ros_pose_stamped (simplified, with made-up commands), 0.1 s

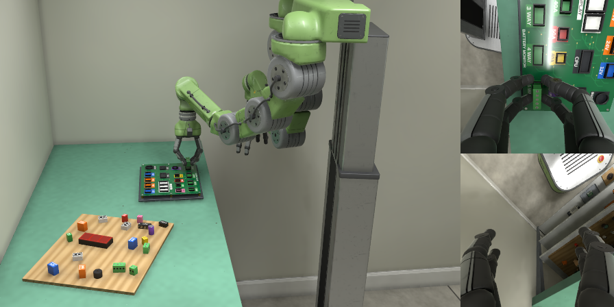R 189 -439 43, 0 0 -100, 50 87 0, 126, tips 18 -74 147, 18 74 147, -18 74 147, -18 -74 147. L 415 -225 59, -2 10 -99, 98 18 0, 10, tips 18 13 147, 18 -13 147, -18 -14 147, -18 14 147. Base. Camera 182 1585 805, 4 -93 -37, -100 -5 2
right_pose: {position: {x: 0.1893, y: -0.4390, z: 0.0434}, orientation: {x: 0.258, y: 0.966, z: 0.002, w: 0.001}}
right_gripper: {position: 0.1261}
right_thumb: {thumb_x: 0.0184, thumb_y: -0.0738, thumb_z: 0.1467}
right_index: {index_x: 0.0184, index_y: 0.0737, index_z: 0.1467}
right_middle: {middle_x: -0.0184, middle_y: 0.0737, middle_z: 0.1467}
right_ring: {ring_x: -0.0184, ring_y: -0.0737, ring_z: 0.1467}
left_pose: {position: {x: 0.4147, y: -0.2254, z: 0.0586}, orientation: {x: -0.638, y: -0.768, z: -0.034, w: 0.039}}
left_gripper: {position: 0.0100}
left_thumb: {thumb_x: 0.0184, thumb_y: 0.0130, thumb_z: 0.1466}
left_index: {index_x: 0.0184, index_y: -0.0130, index_z: 0.1466}
left_middle: {middle_x: -0.0184, middle_y: -0.0136, middle_z: 0.1466}
left_ring: {ring_x: -0.0184, ring_y: 0.0138, ring_z: 0.1471}
base: {forward: 0.0000, left: 0.0000, turn_left: 0.000}

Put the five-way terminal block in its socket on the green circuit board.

right_pose: {position: {x: 0.1894, y: -0.4391, z: 0.0434}, orientation: {x: 0.258, y: 0.966, z: 0.002, w: 0.001}}
left_pose: {position: {x: 0.4156, y: -0.2264, z: 0.0530}, orientation: {x: -0.639, y: -0.768, z: -0.034, w: 0.039}}
left_gripper: {position: 0.0102}
left_thumb: {thumb_x: 0.0184, thumb_y: 0.0129, thumb_z: 0.1466}
left_index: {index_x: 0.0184, index_y: -0.0134, index_z: 0.1468}
left_middle: {middle_x: -0.0184, middle_y: -0.0110, middle_z: 0.1455}
left_ring: {ring_x: -0.0184, ring_y: 0.0098, ring_z: 0.1451}
base: {forward: 0.0000, left: -0.0001, turn_left: 0.000}
